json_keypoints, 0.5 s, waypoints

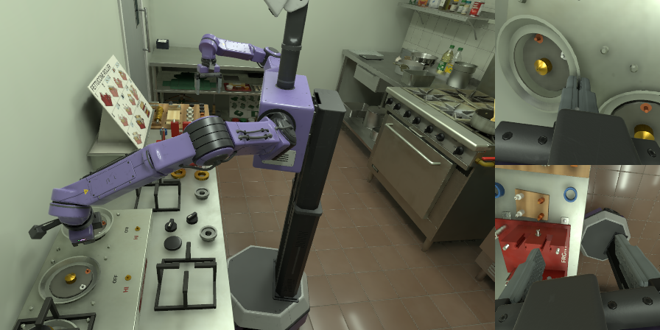R 386 -350 247, 0 0 -100, -87 -50 0, 94. L 553 486 102, 18 -34 -92, -44 81 -38, 4. Base. Camera 122 1042 771, 2 -84 -55, -99 -9 9
{"right": {"points": [385.7, -350.5, 367.5, 435.4, -321.5, 247.7, 336.6, -378.4, 247.2]}, "left": {"points": [531.2, 526.4, 212.9, 547.5, 496.0, 97.3, 558.3, 476.2, 106.6]}, "base": [0.0, 0.0, 0.000]}

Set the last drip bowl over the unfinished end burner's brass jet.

{"right": {"points": [385.3, -350.7, 367.5, 435.0, -321.7, 247.7, 336.3, -378.6, 247.2]}, "left": {"points": [531.1, 528.1, 202.4, 548.5, 495.8, 87.7, 557.3, 479.6, 95.3]}}
